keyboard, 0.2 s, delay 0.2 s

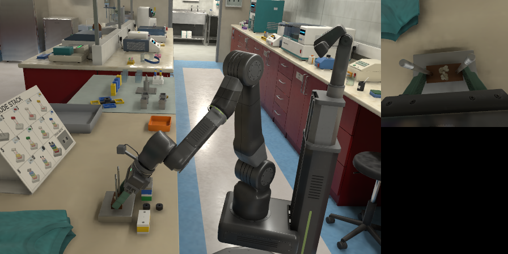R -201 619 932, -57 82 -3, -5 0 100, 72. Base. Camera 664, 2 37 93, 100 -4 0

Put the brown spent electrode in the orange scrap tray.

> r1 x7
